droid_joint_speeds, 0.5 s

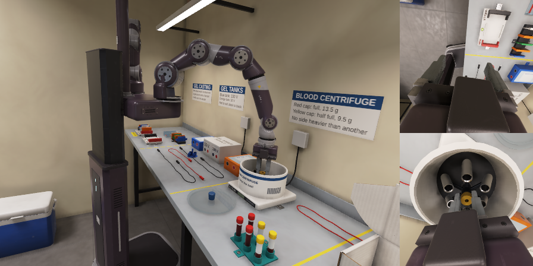R joints 52 55 28 74 0 22 103, 321 -528 100, 0 0 -100, -42 91 0, 26. L joints 62 6 30 120 0 24 8, 192 432 297, 0 0 -100, 94 -34 0, 94. Torso joints 865. Base. Camera -461 -993 464, 65 73 -23, 76 -65 5

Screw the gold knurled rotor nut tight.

[0.00, 0.00, 0.00, 0.00, -0.03, -0.01, 2.05, 0.99, 0.00, 0.00, 0.00, 0.00, 0.00, 0.00, 0.00, 0.00, 0.000, 0.000, 0.000, 0.000]
